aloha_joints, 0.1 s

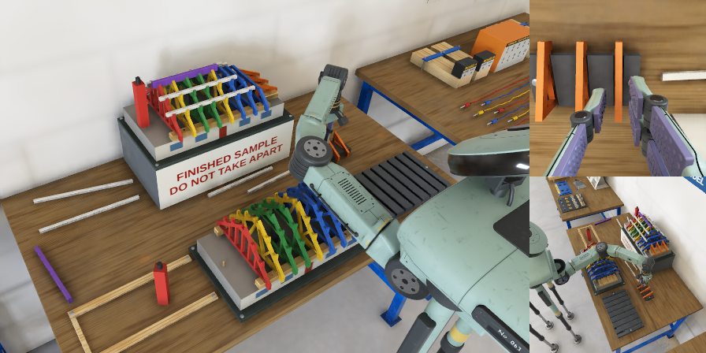R joints -12 102 90 68 79 95 124, 806 -239 79, 0 0 -100, 1 100 0, 24. Torso joints 614. Base. Camera -60 701 1062, 57 -46 -68, -58 -81 7
[-0.210, 1.778, 1.564, 1.181, 1.380, 1.657, 2.167, 0.20, 0.614, 0.000, 0.000, 0.000]

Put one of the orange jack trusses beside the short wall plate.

[-0.219, 1.749, 1.582, 1.204, 1.400, 1.625, 2.158, 0.20, 0.614, 0.000, 0.000, 0.000]
